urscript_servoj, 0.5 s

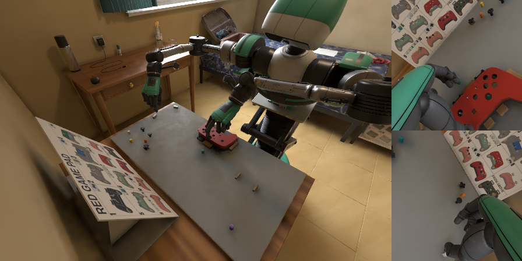R joints 94 88 -72 100 106 -62 -26, 529 -402 94, 0 0 -100, 82 57 0, 23, tips 15 21 124, 15 73 126, 7 44 74, -10 40 66, -22 39 60. L joints 123 18 -100 114 65 -74 86, 468 -85 86, 0 1 -100, -96 29 0, 78, tips 15 0 124, 24 -93 125, 6 -94 125, -10 -40 65, -21 -39 59. Torso joints 133. Base. Camera 913 213 564, -54 -52 -67, -68 73 -2
servoj([1.6325, 1.5441, -1.2514, 1.7534, 1.8505, -1.0792, -0.4547]) # right
rq_move(195) # right
set_thumb([0.015, 0.021, 0.124]) # right
set_index([0.015, 0.073, 0.126]) # right
set_middle([0.007, 0.044, 0.074]) # right
set_ring([-0.010, 0.040, 0.066]) # right
set_little([-0.022, 0.039, 0.060]) # right
servoj([2.1444, 0.3151, -1.7379, 1.9984, 1.1365, -1.2980, 1.4984]) # left
rq_move(48) # left
set_thumb([0.015, 0.000, 0.124]) # left
set_index([0.024, -0.093, 0.125]) # left
set_middle([0.006, -0.094, 0.125]) # left
set_ring([-0.010, -0.040, 0.065]) # left
set_little([-0.021, -0.039, 0.059]) # left
set_torso([0.133])
set_base([0.000, 0.000, 0.0000])

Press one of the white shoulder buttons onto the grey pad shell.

servoj([1.5856, 1.5942, -1.2667, 1.7982, 1.6253, -0.9598, -0.0728]) # right
rq_move(194) # right
set_thumb([0.015, 0.020, 0.124]) # right
set_little([-0.021, 0.040, 0.059]) # right
servoj([2.0795, 0.7618, -1.6664, 2.0444, 1.5101, -0.9451, 0.3977]) # left
rq_move(47) # left
set_index([0.024, -0.093, 0.126]) # left
set_middle([0.006, -0.093, 0.125]) # left
set_ring([-0.010, -0.040, 0.066]) # left
set_little([-0.021, -0.039, 0.060]) # left
set_base([0.000, 0.000, -0.0001])
